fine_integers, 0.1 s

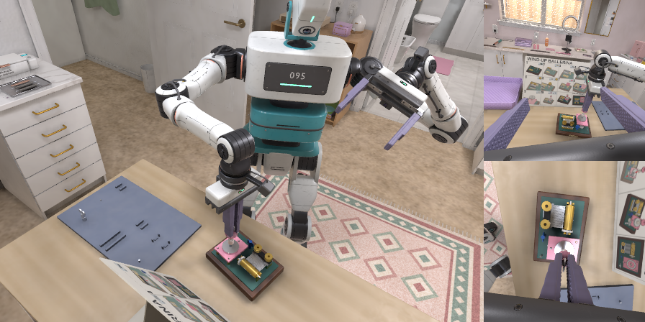R 577 -157 933, 1 0 -100, 74 -68 0, 10. L 450 132 1192, 72 -63 -30, -56 -78 29, 128. Base. Camera 1086 -131 1562, -78 -2 -62, -7 100 6
57736,-15680,93319,-28757,-12605,-103,952,45029,13207,119181,21018,-4382,13727,12800,0,0,0

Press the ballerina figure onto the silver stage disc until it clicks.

57733,-15705,92893,-28726,-12640,-62,676,45025,13225,119180,21018,-4380,13728,12800,-23,0,2
